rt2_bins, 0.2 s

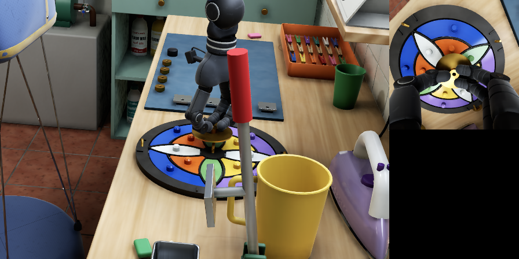R 721 -370 898, -1 1 -100, 53 85 0, 7, tips 0 -18 159, 15 12 162, -15 11 161. Base. Camera 869 -1579 1522, -14 88 -46, 98 19 7

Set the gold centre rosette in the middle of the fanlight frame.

0 133 113 124 128 128 128 255 128 128 128 128 128 128 128 128 128 128 128 128
